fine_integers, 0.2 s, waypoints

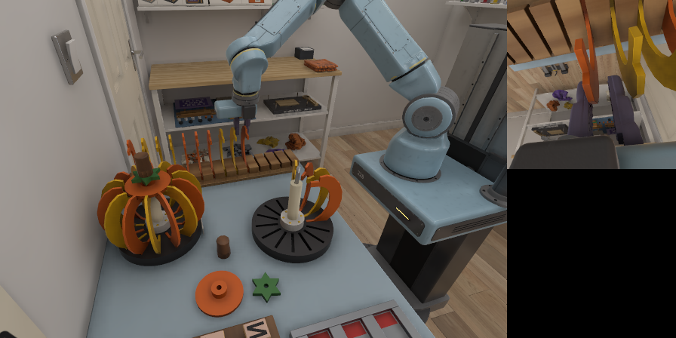R 532 -150 977, 0 -16 -99, 100 0 0, 16. Camera 705 519 1311, -24 -79 -56, -96 28 1
53172,-15026,97737,21357,21410,-1644,1600

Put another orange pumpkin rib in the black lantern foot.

53130,-15083,97863,21356,21408,-1642,108
